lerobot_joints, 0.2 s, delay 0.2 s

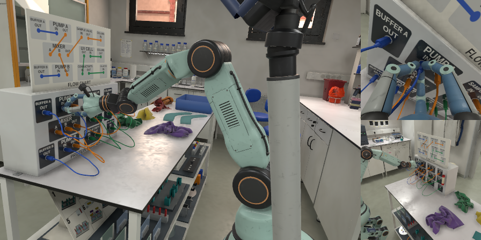R joints 13 12 102 -43 -30 122, 680 -74 234, 97 12 -22, 14 -99 8, 6, tips 0 -11 145, 8 5 145, -11 6 146. Torso joints 145. Base. Camera 25 657 455, 26 -93 -25, -95 -29 8
{"j1.pos": 13.4, "j2.pos": 12.3, "j3.pos": 102.2, "j4.pos": -43.0, "j5.pos": -30.2, "j6.pos": 122.2, "grip.pos": 4, "thumb_x.pos": 0.0, "thumb_y.pos": -11.0, "thumb_z.pos": 145.1, "index_x.pos": 8.4, "index_y.pos": 5.4, "index_z.pos": 144.7, "middle_x.pos": -10.9, "middle_y.pos": 6.2, "middle_z.pos": 145.5, "t1.pos": 145.0, "forward.pos": 0.0, "left.pos": 0.0, "turn_left.pos": 0.0}

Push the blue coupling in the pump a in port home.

{"j1.pos": 13.4, "j2.pos": 12.3, "j3.pos": 102.3, "j4.pos": -42.9, "j5.pos": -30.3, "j6.pos": 122.1, "grip.pos": 31, "thumb_x.pos": 0.0, "thumb_y.pos": 22.6, "thumb_z.pos": 119.5, "index_x.pos": -29.5, "index_y.pos": -17.7, "index_z.pos": 102.8, "middle_x.pos": 30.0, "middle_y.pos": -17.7, "middle_z.pos": 102.9, "t1.pos": 144.9, "forward.pos": 0.0, "left.pos": 0.0, "turn_left.pos": 0.0}
